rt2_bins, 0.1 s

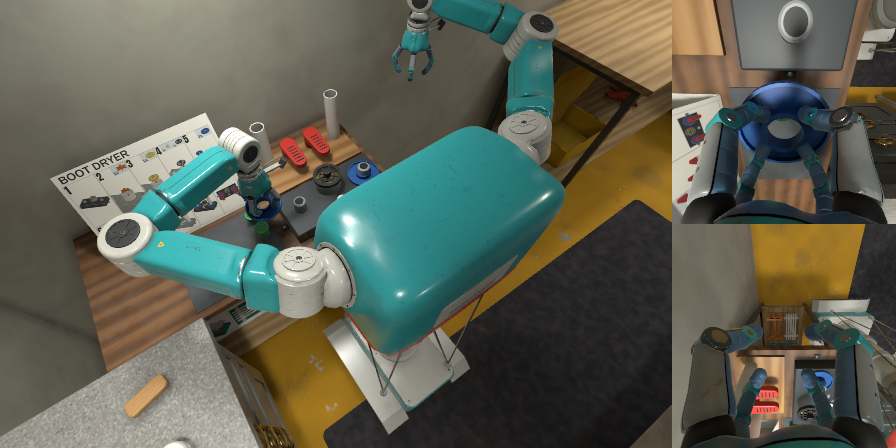R 494 -362 248, 0 0 -100, -69 72 0, 60, tips 0 -37 123, 37 0 123, 0 37 123, -37 0 123. L 396 227 149, 0 0 -100, -71 -70 0, 42, tips 0 28 122, 27 0 122, 0 -28 122, -29 0 122. Base. Camera -196 328 914, 47 -25 -85, -55 -83 -6

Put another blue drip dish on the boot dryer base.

0 128 128 128 128 128 128 133 128 128 128 128 128 128 128 128 128 128 128 128 126 117 131 129 129 128 200 128 128 128 128 128 128 128 128 128 128 128 128 128 128 128
